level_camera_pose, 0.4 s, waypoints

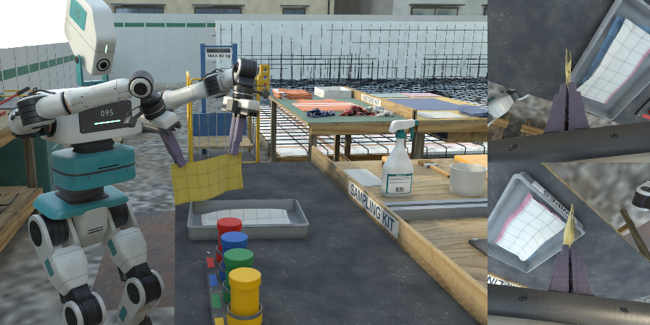R -184 368 1473, 34 89 29, -64 0 77, 2. L -32 365 1598, -16 98 -13, 64 0 -77, 2. Base. Camera 558, 0 24 97, 100 0 0
R454592618534589529436500577002 L492591650484598487564500423002 B500500500

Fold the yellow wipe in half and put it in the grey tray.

R454592618534589529435500576000 L492591650484598487564500423000 B539500500
